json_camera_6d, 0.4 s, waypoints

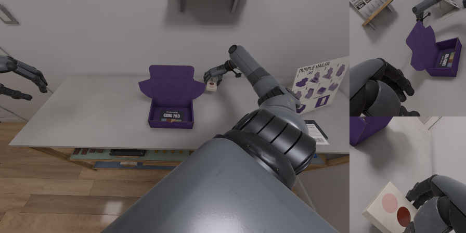R 258 -232 806, 0 45 89, -98 -16 8, 61, tips 20 10 126, 27 88 126, 6 88 126, -17 98 121. L -428 -75 353, 9 49 87, -71 64 -29, 26, tips 17 -25 123, 25 -68 124, 6 -68 125, -15 -69 121. Base. Head -39 55. Camera 1406, 0 -57 -82
{"right": {"position": [0.258, -0.232, 0.806], "rotation": [-0.174, 0.879, -0.444, -0.985, -0.156, 0.078], "gripper": 0.061, "thumb": [0.020, 0.010, 0.126], "index": [0.027, 0.088, 0.126], "middle": [0.006, 0.088, 0.126], "ring": [-0.017, 0.098, 0.121]}, "left": {"position": [-0.428, -0.075, 0.353], "rotation": [0.698, 0.589, -0.407, -0.710, 0.643, -0.286], "gripper": 0.026, "thumb": [0.017, -0.025, 0.123], "index": [0.025, -0.068, 0.124], "middle": [0.006, -0.068, 0.125], "ring": [-0.015, -0.069, 0.121]}, "base": [0.000, 0.000, 0.000], "head": [-0.676, 0.959]}

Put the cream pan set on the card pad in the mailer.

{"right": {"position": [0.294, -0.161, 0.703], "rotation": [-0.561, 0.730, -0.389, -0.827, -0.483, 0.286], "gripper": 0.046, "thumb": [0.023, 0.040, 0.122], "index": [0.026, 0.071, 0.125], "middle": [0.006, 0.077, 0.126], "ring": [-0.018, 0.098, 0.121]}, "left": {"position": [-0.428, -0.075, 0.352], "rotation": [0.698, 0.590, -0.406, -0.710, 0.643, -0.286], "gripper": 0.027, "thumb": [0.017, -0.026, 0.123], "index": [0.025, -0.068, 0.124], "middle": [0.006, -0.068, 0.125], "ring": [-0.014, -0.069, 0.121]}, "base": [0.000, 0.000, 0.000], "head": [-0.676, 0.959]}
